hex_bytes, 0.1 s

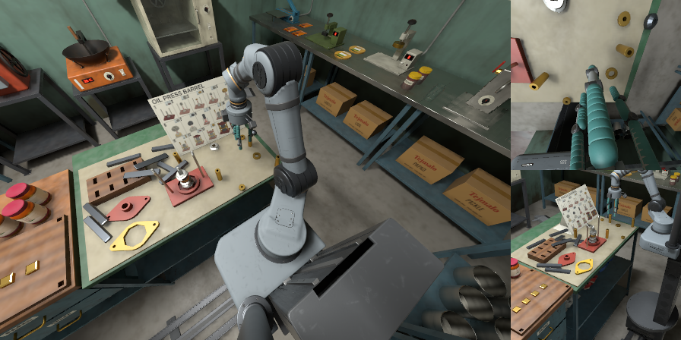R -62 598 563, 1 100 -1, 17 1 98, 61. Base. Camera 747, 0 83 55, 100 0 0

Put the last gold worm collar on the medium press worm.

7608A58DD800800800850800800800
